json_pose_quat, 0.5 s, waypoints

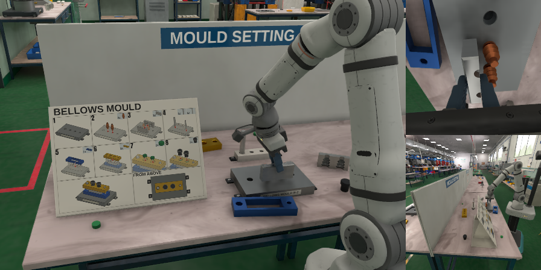R 257 -350 90, -31 -15 -94, 44 -90 0, 20. Base. Camera 279 595 622, 19 -88 -43, -97 -22 2
{"arm": {"position": [0.257, -0.350, 0.090], "rotation": [0.040, 0.959, 0.224, -0.169], "gripper": 0.020}, "base": [0.000, 0.000, 0.000]}

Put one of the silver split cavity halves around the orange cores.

{"arm": {"position": [0.258, -0.353, 0.081], "rotation": [0.041, 0.959, 0.225, -0.170], "gripper": 0.009}, "base": [0.000, 0.000, 0.001]}
